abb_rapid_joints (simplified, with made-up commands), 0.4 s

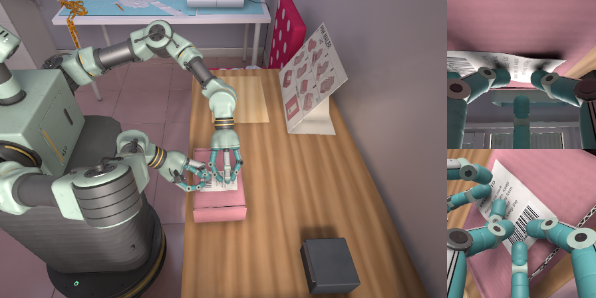R joints 115 23 -122 135 -164 94 94, 507 -95 877, 75 2 -67, -67 -1 -75, 16, tips 0 -17 147, 14 6 146, -15 6 146. L joints 110 8 -127 73 -28 44 43, 582 -99 883, 3 -68 -74, 86 39 -33, 25, tips 0 19 146, 19 -11 147, -17 -10 147. Torso joints 221. Base. Camera 542 -604 1586, 4 66 -75, 100 -4 1
T_ROB_R: MoveAbsJ [115.0,23.2,-122.3,135.2,-164.3,94.3,94.1], v10, fine, tool0;
T_ROB_R: g_MoveTo 16.2;
T_ROB_R: Set_thumb [0.0,-17.1,146.7];
T_ROB_R: Set_index [14.1,6.0,145.5];
T_ROB_R: Set_middle [-14.7,5.9,145.9];
T_ROB_L: MoveAbsJ [110.4,8.4,-127.4,72.8,-27.6,43.8,43.3], v10, fine, tool0;
T_ROB_L: g_MoveTo 24.6;
T_ROB_L: Set_thumb [0.0,19.4,146.2];
T_ROB_L: Set_index [18.5,-10.8,147.0];
T_ROB_L: Set_middle [-17.4,-9.8,146.6];
Set_torso [221.2];
Set_base [0.0,0.0,0.0];

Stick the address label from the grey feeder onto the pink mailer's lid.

T_ROB_R: MoveAbsJ [115.3,23.0,-122.5,135.6,-163.8,94.2,94.5], v10, fine, tool0;
T_ROB_R: g_MoveTo 26.1;
T_ROB_R: Set_thumb [0.0,-21.1,146.7];
T_ROB_R: Set_index [19.5,14.7,147.0];
T_ROB_R: Set_middle [-19.2,13.9,147.0];
T_ROB_L: MoveAbsJ [109.6,7.9,-127.6,72.0,-27.8,44.5,43.0], v20, fine, tool0;
T_ROB_L: g_MoveTo 39.3;
T_ROB_L: Set_thumb [0.0,36.6,150.1];
T_ROB_L: Set_index [25.5,-10.7,147.0];
T_ROB_L: Set_middle [-21.4,-11.8,146.6];
Set_base [0.1,0.0,0.0];
